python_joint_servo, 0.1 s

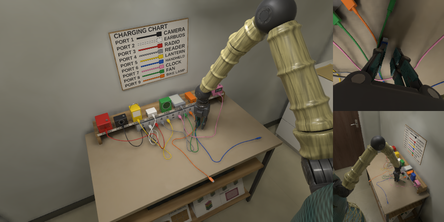R joints 156 30 -38 116 -14 -28 70, 479 -648 27, -1 1 -100, -97 25 1, 21. Torso joints 477. Base. Camera 477 211 852, 18 -74 -64, -98 -19 -5
arm.servo_j([2.714, 0.530, -0.655, 2.024, -0.246, -0.482, 1.230])
arm.gripper.move(0.021)
torso.move(0.477)
base.move(0.000, 0.000, 0.000)

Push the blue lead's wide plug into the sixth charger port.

arm.servo_j([2.704, 0.523, -0.656, 2.029, -0.234, -0.466, 1.247])
arm.gripper.move(0.022)
